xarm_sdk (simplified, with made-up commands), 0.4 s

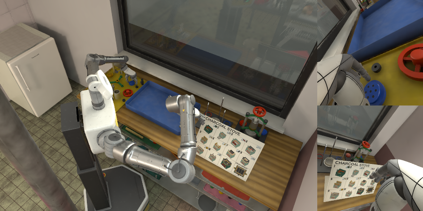R 533 -175 1255, 0 0 -100, 100 0 0, 104, tips 9 -10 133, 25 112 135, 7 113 135, -11 113 131. L 347 740 804, 0 0 -100, -86 51 0, 43, tips 12 -9 134, 16 -91 135, 6 -47 80, -11 -43 72. Base. Camera 118 -1015 2407, 18 65 -74, 96 -27 -1
right.set_servo_cartesian([533.4, -175.5, 1254.7, -179.9, 0.1, 90.0])
right.set_gripper_position(850)
right.move_thumb(8.8, -10.0, 133.1)
right.move_index(24.9, 112.2, 134.9)
right.move_middle(6.5, 112.7, 135.3)
right.move_ring(-11.4, 113.1, 131.3)
left.set_servo_cartesian([346.6, 740.2, 803.9, -179.9, -0.1, -120.8])
left.set_gripper_position(356)
left.move_thumb(11.8, -9.4, 134.0)
left.move_index(16.4, -91.2, 135.4)
left.move_middle(6.2, -46.9, 80.1)
left.move_ring(-10.8, -43.4, 71.6)
base.move(0.0, 0.0, 0.0)

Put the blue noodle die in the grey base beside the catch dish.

right.set_servo_cartesian([533.1, -175.9, 1254.7, -179.9, 0.0, 90.0])
left.set_servo_cartesian([346.3, 739.3, 802.4, -180.0, 0.0, -120.8])
left.set_gripper_position(165)
left.move_thumb(12.1, -13.4, 134.0)
left.move_index(16.4, -76.7, 135.4)
left.move_middle(6.1, -46.9, 80.2)
left.move_ring(-10.1, -43.4, 71.2)
base.move(0.0, -0.1, 0.0)
